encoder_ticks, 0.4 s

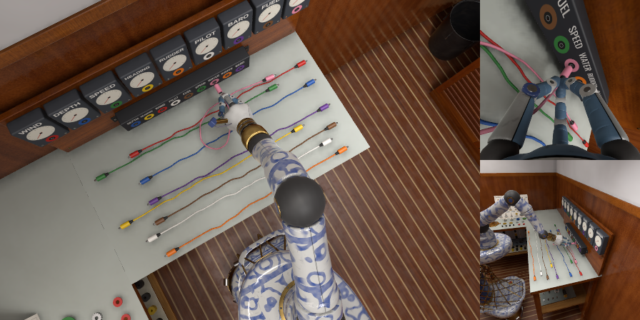R joints 15 48 2 106 -22 -35 69, 713 -99 916, 86 2 -51, 28 -85 44, 0, tips 0 -7 148, 3 3 147, -8 6 149. Torso joints 562. Base. Camera 342 50 2018, 16 -9 -98, -50 -87 0
2216,2598,2067,3253,1798,1654,2831,0,0,-7,148,3,3,147,-8,6,149,562,0,0,2048

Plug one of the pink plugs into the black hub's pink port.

2215,2605,2069,3236,1797,1664,2833,0,0,3,143,-3,-2,143,3,-1,143,562,0,0,2048
